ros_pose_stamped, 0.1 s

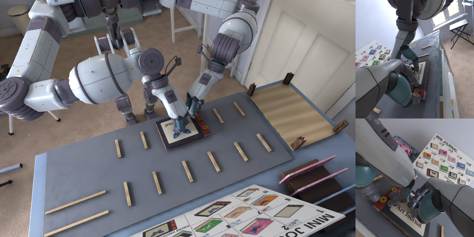R 729 60 848, 0 0 -100, 100 10 0, 0, tips 21 49 152, 33 69 154, 8 68 153. L 698 156 853, 5 -9 -99, -50 86 -10, 21, tips 22 -37 154, 33 -78 154, 9 -79 154. Base. Camera 1129 -100 1449, -56 23 -80, 41 91 -3
right_pose: {position: {x: 0.7287, y: 0.0598, z: 0.8479}, orientation: {x: -0.672, y: -0.741, z: -0.003, w: 0.000}}
right_gripper: {position: 0.0000}
right_thumb: {thumb_x: 0.0213, thumb_y: 0.0488, thumb_z: 0.1519}
right_index: {index_x: 0.0334, index_y: 0.0690, index_z: 0.1539}
right_middle: {middle_x: 0.0084, middle_y: 0.0675, middle_z: 0.1532}
left_pose: {position: {x: 0.6982, y: 0.1557, z: 0.8529}, orientation: {x: -0.261, y: 0.964, z: -0.049, w: 0.014}}
left_gripper: {position: 0.0209}
left_thumb: {thumb_x: 0.0215, thumb_y: -0.0372, thumb_z: 0.1535}
left_index: {index_x: 0.0331, index_y: -0.0785, index_z: 0.1541}
left_middle: {middle_x: 0.0093, middle_y: -0.0785, middle_z: 0.1544}
base: {forward: 0.0000, left: 0.0000, turn_left: 0.000}

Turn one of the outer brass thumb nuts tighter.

right_pose: {position: {x: 0.7288, y: 0.0589, z: 0.8339}, orientation: {x: -0.672, y: -0.741, z: 0.004, w: 0.000}}
right_thumb: {thumb_x: 0.0223, thumb_y: 0.0512, thumb_z: 0.1514}
right_index: {index_x: 0.0332, index_y: 0.0682, index_z: 0.1537}
right_middle: {middle_x: 0.0084, middle_y: 0.0680, middle_z: 0.1532}
left_pose: {position: {x: 0.7001, y: 0.1561, z: 0.8511}, orientation: {x: -0.261, y: 0.964, z: -0.049, w: 0.013}}
left_gripper: {position: 0.0213}
left_thumb: {thumb_x: 0.0218, thumb_y: -0.0366, thumb_z: 0.1532}
left_middle: {middle_x: 0.0093, middle_y: -0.0786, middle_z: 0.1543}
